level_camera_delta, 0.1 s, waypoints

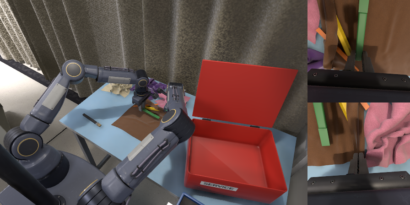R 97 838 733, -2 98 22, 53 -17 83, 1. L -68 839 769, -2 100 2, -58 0 -81, 15. Base. Camera 868, 0 72 70, 100 0 0

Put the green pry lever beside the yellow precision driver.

R500500500500500500499 L499501499500500500495 B500500500
